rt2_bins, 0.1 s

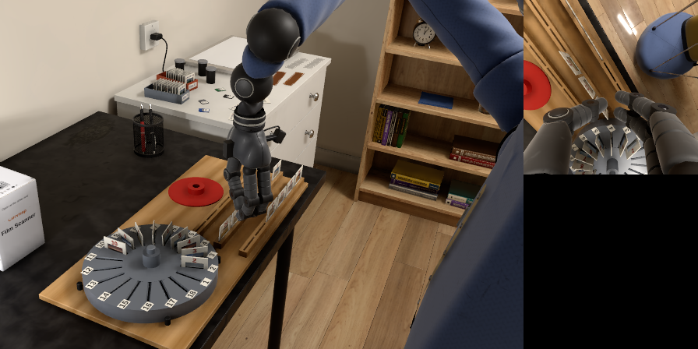R 566 -10 103, 0 0 -100, -91 43 0, 11, tips 0 -17 176, 15 16 178, -15 16 178. Camera 64 755 700, 45 -74 -50, -83 -55 7

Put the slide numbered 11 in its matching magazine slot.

0 128 108 128 128 128 148 237 128 128 128 128 128 128 128 128 128
